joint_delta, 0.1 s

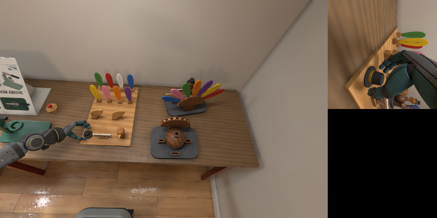R joints 116 -75 113 100 46 16 -17, 569 -12 35, -1 -65 -76, 100 -1 0, 47, tips 12 9 104, 18 69 106, 3 70 105. Torso joints 575. Base. Camera 268 -360 770, 53 -5 -85, 1 -100 6

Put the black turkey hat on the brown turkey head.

R501500500499500500500485t502514500i500487499m500489500
